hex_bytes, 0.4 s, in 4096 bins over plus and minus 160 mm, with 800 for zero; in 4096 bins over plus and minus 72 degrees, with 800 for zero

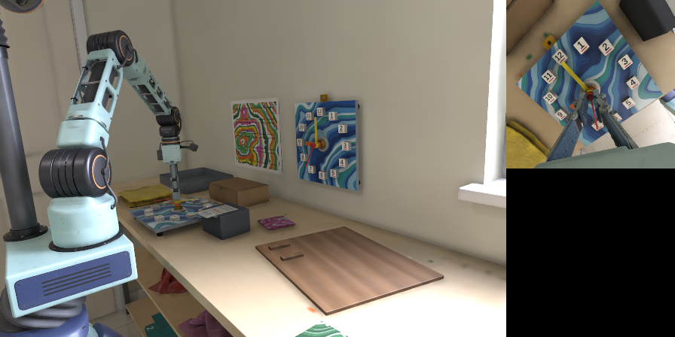R -301 309 1257, 0 100 0, 17 0 -99, 14. Base. Camera 404, -1 18 98, 100 7 0

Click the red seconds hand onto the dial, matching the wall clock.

7FC80280F800800800CF2800800800
